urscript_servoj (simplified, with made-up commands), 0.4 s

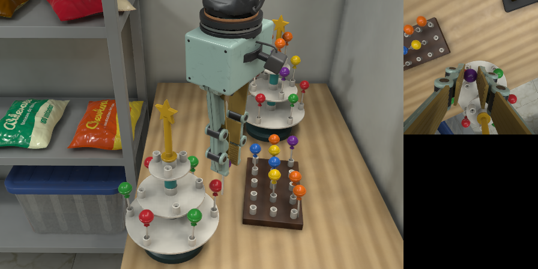R joints 39 43 101 0 35 -93, 644 -496 244, 1 -1 -100, -81 59 -1, 25. Torso joints 221. Base. Camera 63 -458 704, 82 1 -58, 1 -100 0
servoj([0.6793, 0.7443, 1.7683, -0.0012, 0.6186, -1.6193])
rq_move(219)
set_torso([0.221])
set_base([0.000, 0.000, 0.0000])

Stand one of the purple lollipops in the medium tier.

servoj([0.6581, 0.6435, 1.9009, 0.0591, 0.6263, -1.3731])
rq_move(220)
